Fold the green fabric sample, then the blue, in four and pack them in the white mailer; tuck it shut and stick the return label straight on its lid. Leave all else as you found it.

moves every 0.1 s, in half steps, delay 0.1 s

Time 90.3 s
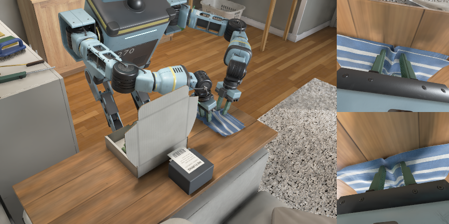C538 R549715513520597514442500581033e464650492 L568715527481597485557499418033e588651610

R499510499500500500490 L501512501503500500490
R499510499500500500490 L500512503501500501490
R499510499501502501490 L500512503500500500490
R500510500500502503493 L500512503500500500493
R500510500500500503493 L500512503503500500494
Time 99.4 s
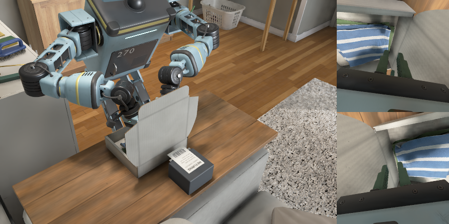C538 R486692447539590480441541570023e390642472 L505692462495584446559459431020e547636557

R501482499e501518504 L499480499e500526503
R501464499e502514506 L500462500e497524505
R501448499e504500507 L501448499e493512507
R500448500500500500500e505496509 L500448500e488506505
R500450500e505490509 L499450499e486496505
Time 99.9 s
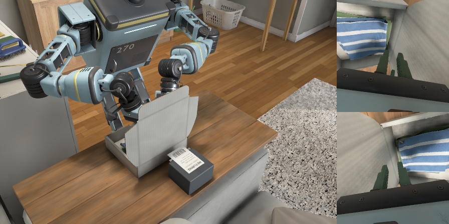C538 R487683447539590480441541570023e391644473 L505683462495584446559459431020e547640558

R500458500e505486509 L499458499e486490505
R500464500e505486509 L499464501e484490506
R501466501e505488512 L500466500e483492507
R500474500e506490513 L500474500e478496509
R499492501501502501500e505500514 L499492501e475506508
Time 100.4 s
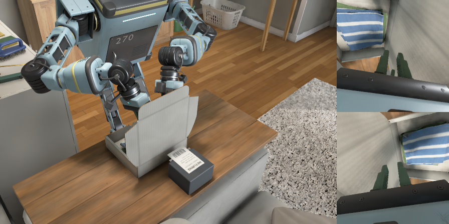C538 R487671447539590480441541569023e393640476 L505672462495584446559459431020e542638559

R499504501e504510510 L497502500501500501500e483512505
L500506500
hold
R503494500
hold
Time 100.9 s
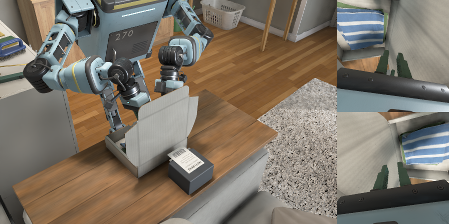C538 R486671447538590480441540570023e394641478 L505672462495584447559460430020e539639560

B502500494
B509500479
B516500461
B521500451
B521500451
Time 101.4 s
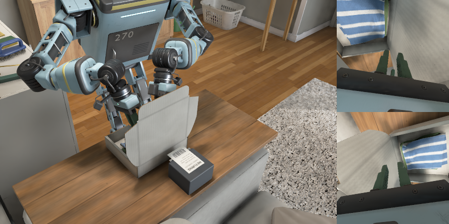C538 R474671439536590476449541576023e385641479 L493672452489584447552460425020e537639546

B517500462
B509500479
hold
hold
hold
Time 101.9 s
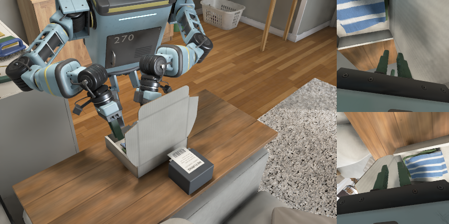C538 R464671434535590474454541579023e378641480 L485672446485584448546460421020e535639536

hold
hold
hold
hold
R499484508505494503505 L530488540508494501508
R499468514512490508500 L559476579516488500500
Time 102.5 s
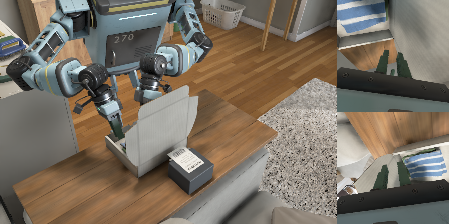C538 R464671434534590474454540579023e378641480 L485672446485584448546460421020e535639536

R500458518514488509500 L574468592518484500500
R500460518512488511500 L572470594521484500500
R497460518511488509500 L569470593521484500500
R499462517514488509500 L568470592520486498500e565488534
R504460510515490511500 L569466581521486500500
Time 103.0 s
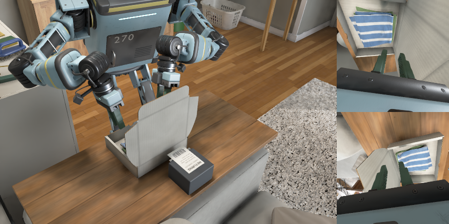C538 R464661439529595488443528577028e383635477 L502664469491592461557473423028e554640544

R511458501515490511500 L569464562521488503500e552470526
R521456484516494512500 L563462529522492507500e540454515
R530456471518496514500e583444485 L557456498522496510500e524442503
R538460461515498514500e590432490 L548460473518498511500e505440493
R538470456512500513500e598438499 L543470462515498511500e491450484
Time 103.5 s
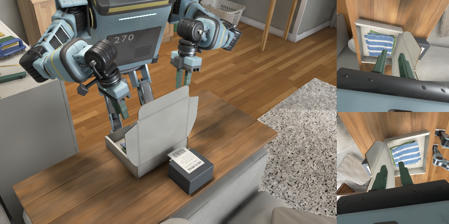C538 R468650437519598505435509575028e398625473 L520654481490597479565490424028e567630550

R540482454508500509500 L542482454509500508500e483470483
R541496453 L541494453505500503500
R529500466 L529498466
R511502485499500501500
L500500497
